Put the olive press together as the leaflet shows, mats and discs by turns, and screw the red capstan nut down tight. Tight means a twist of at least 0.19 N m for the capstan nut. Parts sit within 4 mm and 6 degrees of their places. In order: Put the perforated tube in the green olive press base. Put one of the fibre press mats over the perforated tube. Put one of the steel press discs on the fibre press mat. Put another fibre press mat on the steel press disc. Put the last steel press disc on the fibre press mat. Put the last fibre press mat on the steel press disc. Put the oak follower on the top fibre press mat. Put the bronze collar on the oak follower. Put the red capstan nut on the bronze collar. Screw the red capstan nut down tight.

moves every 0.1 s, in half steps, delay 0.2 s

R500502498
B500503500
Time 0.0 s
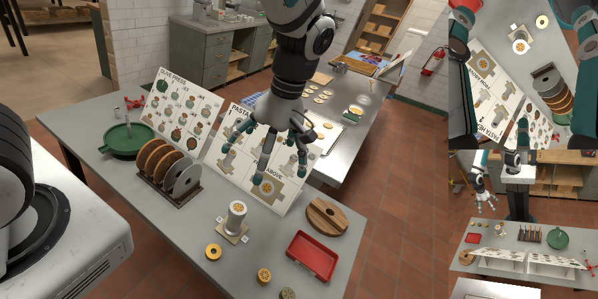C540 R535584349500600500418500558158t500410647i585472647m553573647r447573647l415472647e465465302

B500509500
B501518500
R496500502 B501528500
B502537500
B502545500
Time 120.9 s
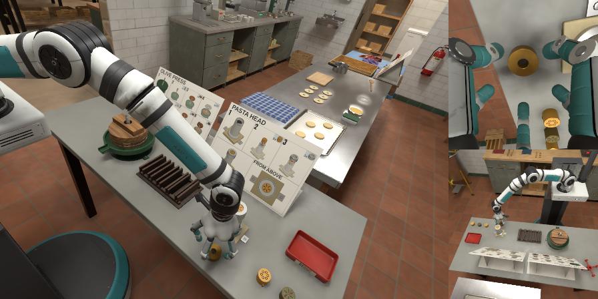C540 R517669340500600500598500481082t500451647i547485647m529540646r471540647l453485647e437547359

R500546500t500506500i495502500m497496500r503496500l505502500
R498542500t500506500i495501500m497496500r503496500l505502500
R498532500t500506500i495501500m497496500r503496500l505502500
R498522500t500506500i495501500m497496500r503496500l505502500
R498512502t500506500i495502500m497496500r503496500l505502500
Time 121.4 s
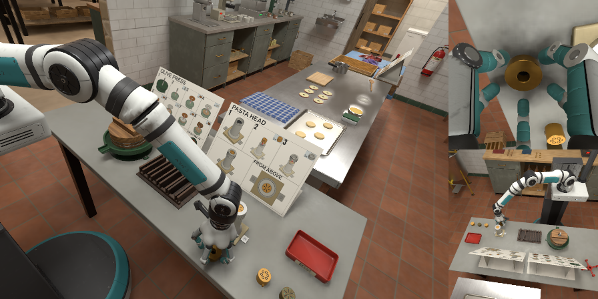C540 R517679340500600500598500481065t500461647i539487647m524534647r476534647l461487647e439555358

Rt500506500i495502500m497496500r503496500l505501500
Rt500506500i495502500m497496500r503496500l505501500
Rt500501500i495502500m497496500r503496500l505501500
R500500500i495502500m497496500r503496500l505502500
Ri495502500m501500500r500500499l501500500
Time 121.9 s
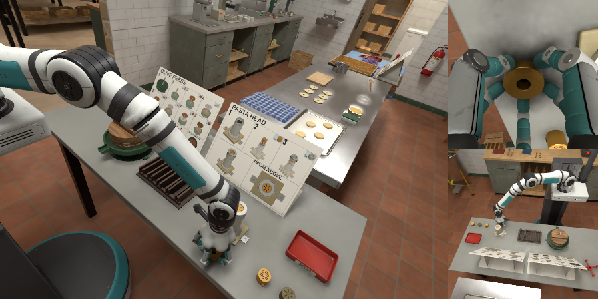C540 R517682340500600500598500481050t500470647i532490647m520528647r480528647l468490647e439557358

Rt500506498i495502498m497496498r503496498l506502498
Rt500512495i489504494m493490495r507490495l513505494
Rt500515494i483506491m489484492r511484492l519507491
Rt500514494i482505492m489484492r511483492l519507491
R498498500
R498488500
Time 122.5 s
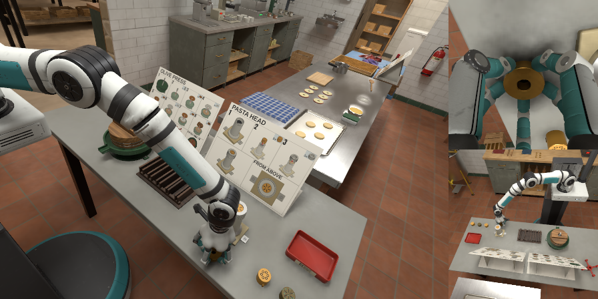C540 R517682340500600500598500481046t500471647i528491646m519527646r482526646l471490647e439557358

R496474500i483506492
R488452503
R471432508
R441428515
R412436523
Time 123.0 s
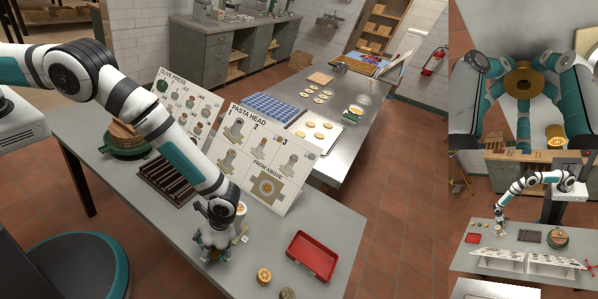C540 R516677340500600500598500481046t500471646i528491646m519526646r482526646l471490647e438552358

R397444534
R394450541
R394456547
R397460552
R401462560
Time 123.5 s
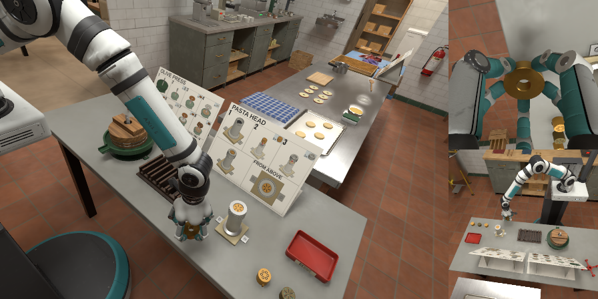C540 R495661347501600500598499481046t500471646i528491646m519526646r482526646l471490647e426524362

R402464566
R406464570
R410466573
R415466579
R417468583
